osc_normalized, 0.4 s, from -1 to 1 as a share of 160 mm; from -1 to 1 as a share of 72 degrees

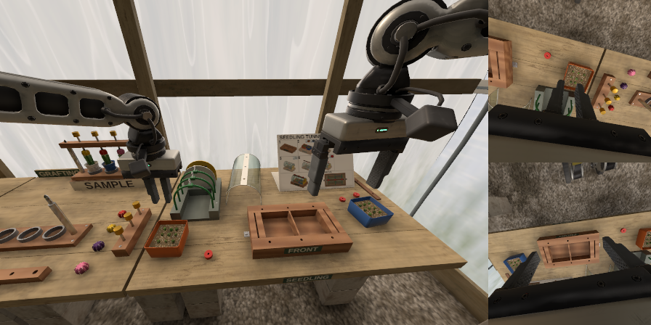R 331 -230 383, 0 0 -100, 0 100 0, 110. L 471 136 283, 0 3 -100, 8 100 3, 20. Base. Head -10 29. Camera 129 -15 557, 86 -15 -49, -17 -99 0

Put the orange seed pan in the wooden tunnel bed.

[0.000, 0.000, 0.000, 0.000, 0.000, 0.000, -1.00, 0.211, 0.004, -0.532, 0.011, -0.002, -0.025, 0.64, 0.000, 0.000, 0.000, 0.000, 0.000]
